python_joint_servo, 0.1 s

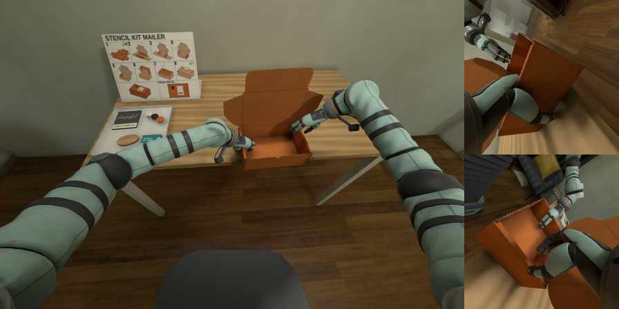R joints 52 47 -22 69 123 -100 -57, 584 -266 875, 24 7 -97, -13 99 4, 32, tips 13 17 104, 18 62 105, 3 62 105. L joints 65 26 -63 78 75 -48 -17, 557 -47 797, 33 -2 -94, -11 99 -6, 33, tips 13 -17 104, 18 -62 106, 3 -62 105. Torso joints 223. Base. Head 0 46. Camera 152 -1 1336, 58 0 -82, 0 -100 0
right.servo_j([0.905, 0.821, -0.387, 1.197, 2.153, -1.741, -0.988])
right.gripper.move(0.032)
right.move_thumb(0.013, 0.017, 0.104)
right.move_index(0.018, 0.062, 0.105)
right.move_middle(0.003, 0.062, 0.105)
left.servo_j([1.136, 0.452, -1.105, 1.359, 1.304, -0.837, -0.293])
left.gripper.move(0.033)
left.move_thumb(0.013, -0.017, 0.104)
left.move_index(0.018, -0.062, 0.106)
left.move_middle(0.003, -0.062, 0.105)
torso.move(0.223)
base.move(0.000, 0.000, 0.000)
head.move(-0.001, 0.802)

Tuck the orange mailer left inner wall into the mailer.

right.servo_j([0.905, 0.820, -0.387, 1.193, 2.152, -1.742, -0.991])
right.move_thumb(0.013, 0.016, 0.104)
left.servo_j([1.129, 0.451, -1.106, 1.356, 1.295, -0.827, -0.301])
left.gripper.move(0.032)
left.move_thumb(0.013, -0.016, 0.104)
